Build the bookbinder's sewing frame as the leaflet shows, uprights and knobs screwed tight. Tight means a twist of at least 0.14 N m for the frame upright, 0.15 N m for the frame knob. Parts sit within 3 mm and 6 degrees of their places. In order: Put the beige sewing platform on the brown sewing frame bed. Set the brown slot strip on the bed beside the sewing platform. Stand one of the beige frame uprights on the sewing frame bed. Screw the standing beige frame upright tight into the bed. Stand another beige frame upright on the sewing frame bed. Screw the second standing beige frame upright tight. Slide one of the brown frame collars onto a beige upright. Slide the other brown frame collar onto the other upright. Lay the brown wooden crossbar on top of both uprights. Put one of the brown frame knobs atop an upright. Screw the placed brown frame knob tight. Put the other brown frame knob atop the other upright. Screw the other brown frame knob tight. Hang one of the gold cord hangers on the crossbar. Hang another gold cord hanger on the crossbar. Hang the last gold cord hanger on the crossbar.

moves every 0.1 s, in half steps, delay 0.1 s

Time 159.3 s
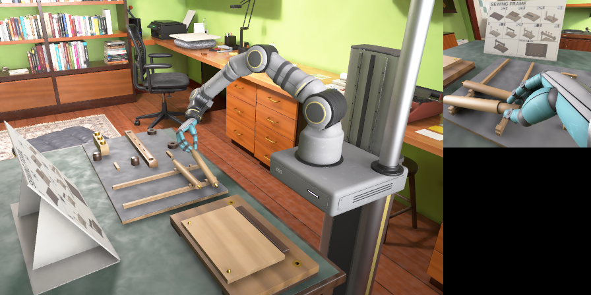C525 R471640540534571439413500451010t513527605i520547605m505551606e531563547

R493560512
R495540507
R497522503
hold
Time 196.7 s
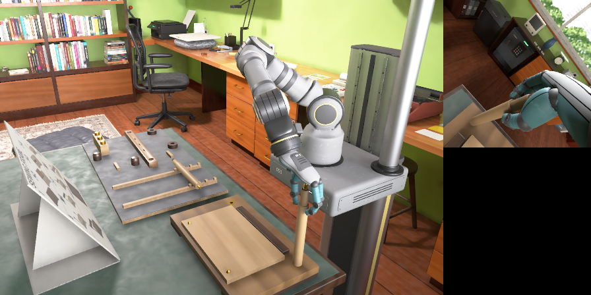C525 R541612411499600500573501432026t512520604i520559605m506559606e517559505

R500502500501346498500
R500500500500346500500
R499498502500346500500
R499496502500360500500t500504500i500496500m500495500e543534375
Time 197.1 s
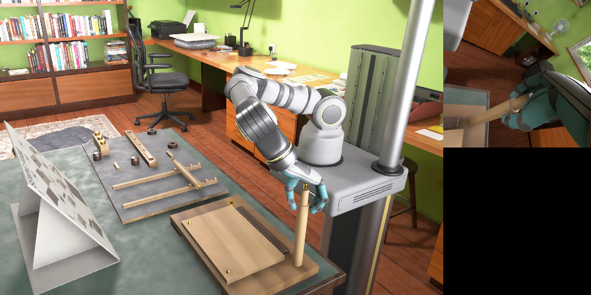C525 R541613411500600499600500507026t512520604i520559605m506559606e516571484

R500496500502398501500t500505500i500495500m500494500
R500496500502442501500i500495500m500494500
R499496502502474501500t500504500i500496500
R499496502500502500500t500501500i500499500m500498499e506482502
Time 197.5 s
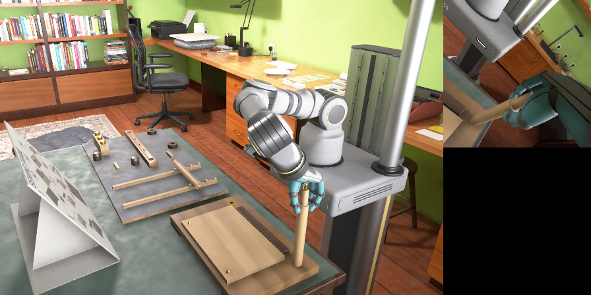C525 R541613411501600500587499549018t512523604i520554606m506553606e521574473

R497496503499550502500t501507498i499496499m500496498
R497496503499596502500t501513496i499493498m499494497
R497496503500632500500t502516495i499492497m499493497
R498496504501648498500i499491497m499491497
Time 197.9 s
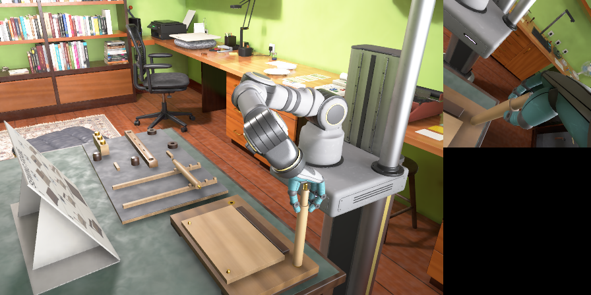C525 R541613411499600500599501516015t512525604i520553605m505552605e518569482

R498496504499656497500m500492497
R498496504499658497500e517414636
R500496504497658497500t503515495
R500496504497656497500
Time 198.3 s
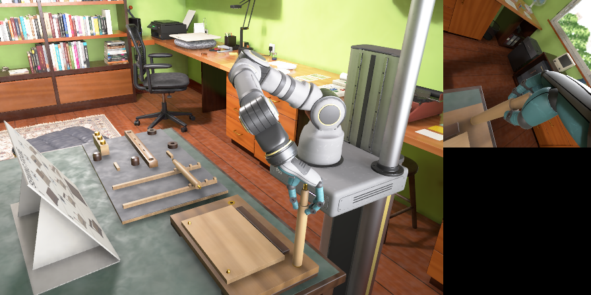C525 R541613411499600501579501438014t512525604i521553605m505551605e519557502

R502496505496656498500
R503496503498652499500
R503496503498642499500
R501494503498630499500e727400459
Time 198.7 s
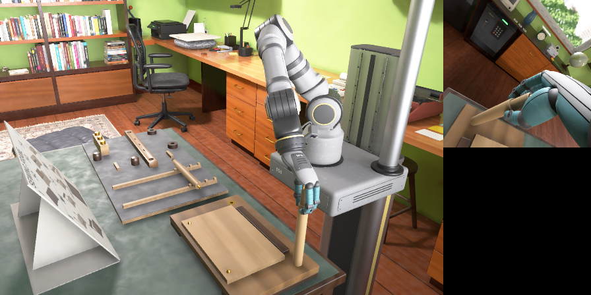C525 R541613411500600501510501401014t512525604i521553605m505551605e543534508

R502498501498618499500
R502502501498608499500
R502506501500602500500
R500506500500604500500
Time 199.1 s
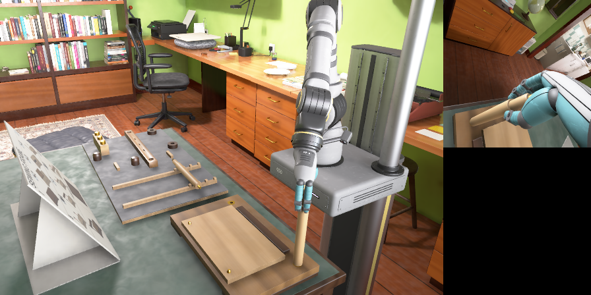C525 R541612412500600501453501412014t511526604i521553605m505551605e568526502

R501504498500618500500
R499504497499634502500
R499504497499648502500
R499502497498654504500
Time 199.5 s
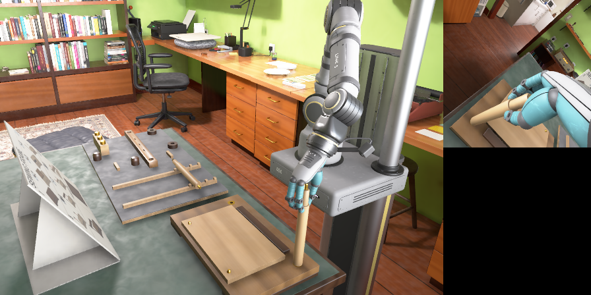C525 R541613412501600501413501450014t511525604i520552605m505551605e575527496

R501502498499656502500
R502502496499656502500t505516495m500495498
R500504496500656500500
R500504496500642500500e511590383
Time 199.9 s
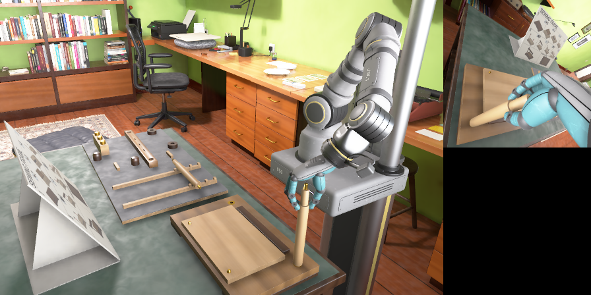C525 R541612412500600500408500540014t511524604i520552605m505551605e594539473

R499504497500600500500
R499504497500556500500
hold
hold
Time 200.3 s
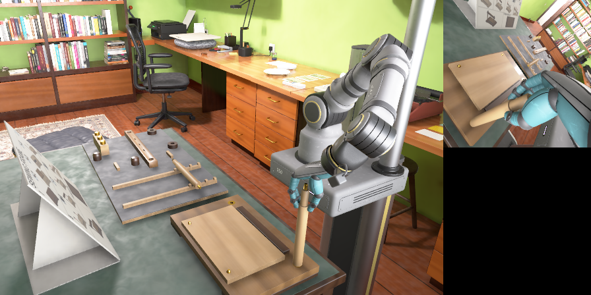C525 R542613411500600500433500574014t511525604i520552605m505551605e593547463

hold
hold
Rt504510497i499494498m500496498
R496504498500490500500t501502500i500499500m500499500
R496502498500452500500t500499500i500501500m500501500
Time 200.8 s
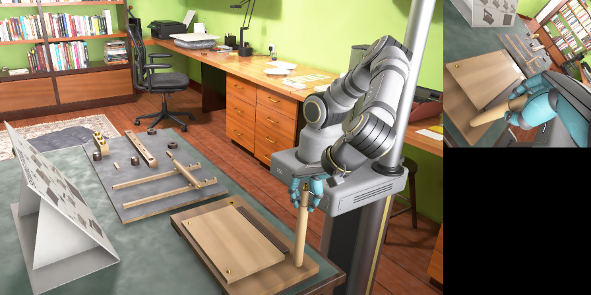C525 R542613411500600500434500575015t511525604i521553605m505552605e593547463

R496502500500408500500t500498500i500501500m500501500e507446569
R497502501500372500500t500498500i500502500m500502500
R499500502500354500500t500498500i500503500m500502500
R501500503500348500500t500497500i500504500m500504500e442418623
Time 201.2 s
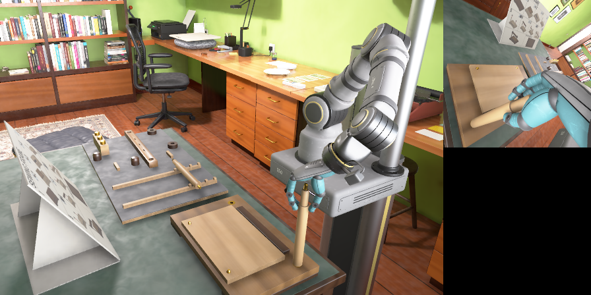C525 R541613411500600500404500529021t511521604i521555605m505554605e593538475

R501502503501346498500t500497500m500503500
R501502503501346498500
R504504502501348498500t501500500i500501500m500502500
R504502502500356500500
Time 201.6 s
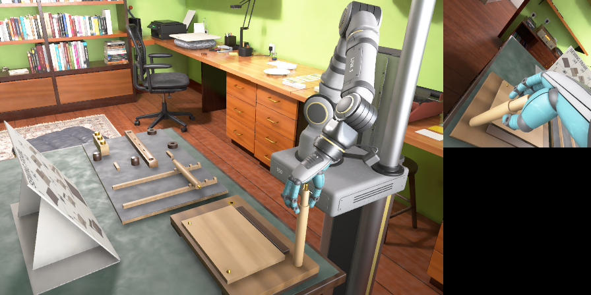C525 R541613411501600501413501450026t511519604i521558605m505557605e579528493

R501500503497368501500i499501500
R497494501497372501500
R496496500497370501500
R494500499498364499500e279576561
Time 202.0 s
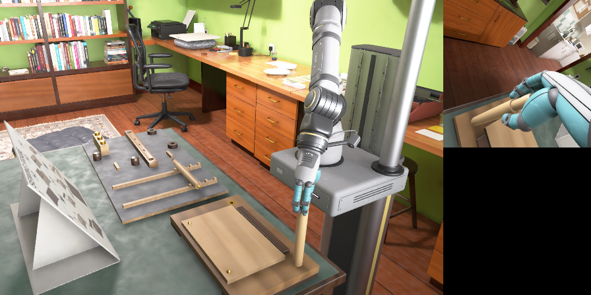C525 R542612411500600500466500406026t512520604i520559605m505559605e561527505

R495508502500358500500
R496508500501354498500
R496506500500350500500
R496504500501348498500
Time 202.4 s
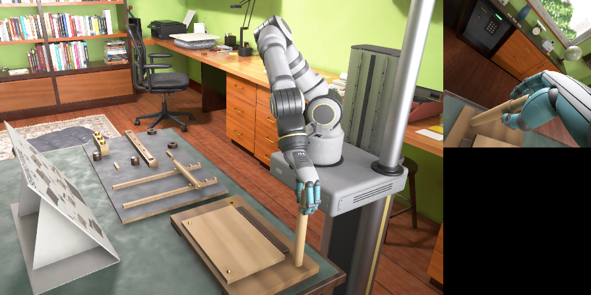C525 R541612411499600501531501405027t512520604i520559605m505559605e533540510

R497504501498346499500
R498504499501346498500
R500502500501346498500
R500500500501346498500
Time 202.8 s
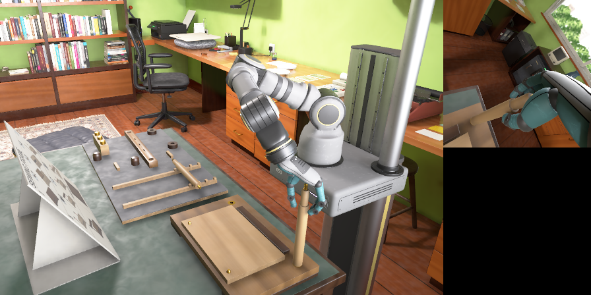C525 R541613411499600500594501467027t512520604i520559605m505559605e514567495

R500498500500346500500
R500496500500358500500t501503500i500497500m500496500
R502494501500398500500t501504500i500496500m500495500
R500494500502440501500i500496500m500495500
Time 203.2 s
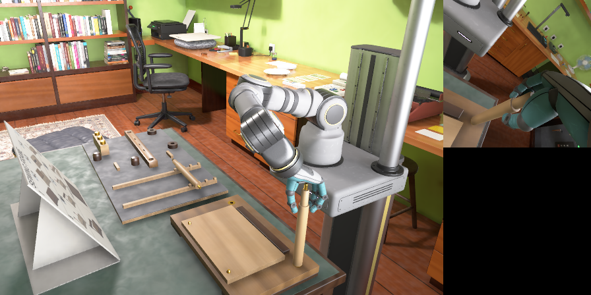C525 R541614411500600499594500534024t512521604i520558605m505557605e518572479

Rt500503500i500495500m500496500
R499496502500502500500t500503500e504486502
R498498504499550502500i500501500m501500500e482480542
R498498504499598502500i500498499m500497499
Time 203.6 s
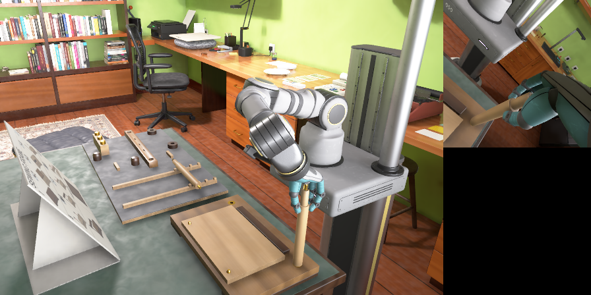C525 R541613411500600500589500545018t513524604i520555606m505553606e521572474

R497498503500632500500t501508498i499494499m500495498
R498496504499650497500t502514496i499491498m499492497
R498496504499654497500t503515495m500492496
R500496504499656497500t503516495i499491497m500491497
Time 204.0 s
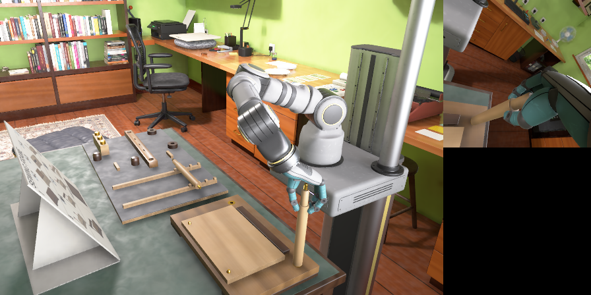C525 R541613411499600500597501475015t512525604i520553606m505552605e516565493

R500496504499656497500i498490497m500492497
R502496505499658497500
R503496503496656498500i498491497
R503496503496654498500t504514495i498492497m500493497
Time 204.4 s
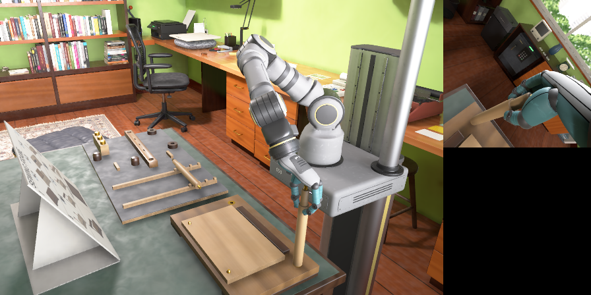C525 R541613411499600501548501412015t512525604i520553606m505551605e527546508

R503496503496642498500t504514496m500494497
R502496501496630498500t504513496i499493498e727400459
R502500501498618499500m500495498
R503504499500608500500t504514496
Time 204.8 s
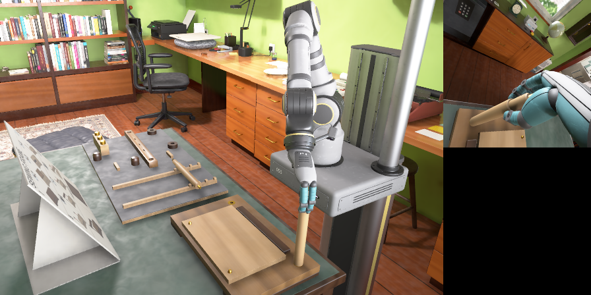C525 R541612412500600500478500402015t512525604i520553605m505551605e559528505

R503506499501602498500
R503506497500602500500t504513496
R502504496500618500500t504512496
R502504494499634502500
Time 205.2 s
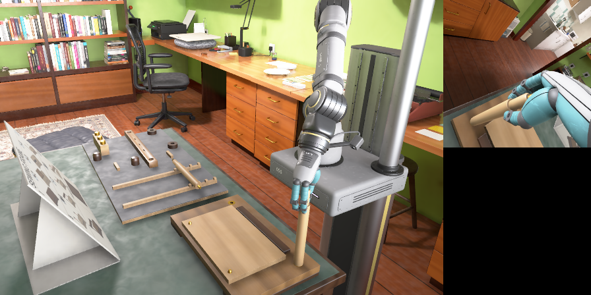C525 R541613412501600501436501423014t512525604i520553605m505551605e570526500

R501502494499648502500t505513496
R501502494498654504500t505517495i498493498m499495498e612552383
R501502494499656502500t506518495
R500504496499656502500t506519494
